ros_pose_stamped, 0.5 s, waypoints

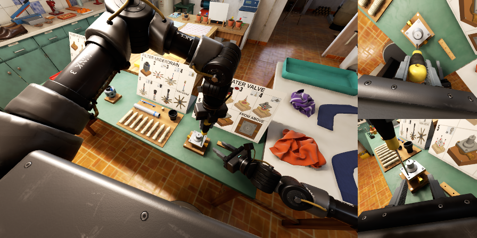R 449 -64 132, 55 72 -43, 79 -61 0, 46. L 470 21 239, 0 0 -100, 43 -90 0, 33. Base. Camera 122 24 705, 58 20 -79, 32 -95 0
right_pose: {position: {x: 0.4491, y: -0.0644, z: 0.1322}, orientation: {x: -0.758, y: -0.371, z: -0.481, w: 0.237}}
right_gripper: {position: 0.0464}
left_pose: {position: {x: 0.4704, y: 0.0211, z: 0.2388}, orientation: {x: 0.975, y: 0.221, z: -0.002, w: 0.000}}
left_gripper: {position: 0.0327}
base: {forward: 0.0000, left: 0.0000, turn_left: 0.000}

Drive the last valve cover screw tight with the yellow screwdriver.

right_pose: {position: {x: 0.4488, y: -0.0646, z: 0.1321}, orientation: {x: -0.758, y: -0.371, z: -0.481, w: 0.237}}
left_pose: {position: {x: 0.4661, y: 0.0224, z: 0.2389}, orientation: {x: 0.680, y: 0.733, z: 0.000, w: 0.001}}
left_gripper: {position: 0.0002}
